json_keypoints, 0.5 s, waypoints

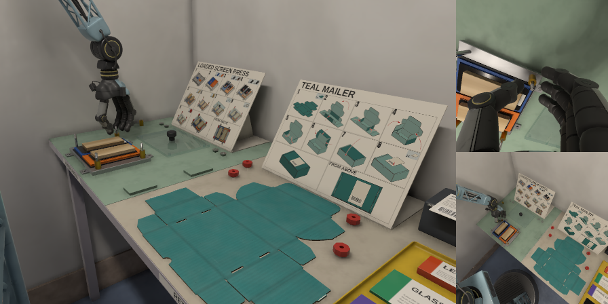R 655 -327 65, 0 0 -100, 68 -73 0, 31, tips 0 -27 176, 30 25 178, 0 27 179, -30 25 178. Base. Camera -603 -370 435, 89 -28 -37, -29 -96 1
{"arm": {"points": [654.5, -326.7, 184.9, 637.5, -308.2, 64.8, 672.2, -345.8, 65.0], "thumb": [0.0, -27.3, 176.2], "index": [30.3, 25.0, 178.1], "middle": [0.0, 27.2, 178.6], "ring": [-30.3, 25.4, 177.8]}, "base": [0.0, 0.0, 0.000]}

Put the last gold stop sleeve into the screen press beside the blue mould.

{"arm": {"points": [655.2, -324.8, 214.0, 630.6, -332.9, 94.0, 681.4, -323.1, 94.0], "thumb": [0.0, -28.6, 176.1], "index": [30.3, 26.2, 178.1], "middle": [0.0, 27.0, 178.5], "ring": [-30.3, 26.7, 177.8]}, "base": [0.1, 0.0, 0.000]}
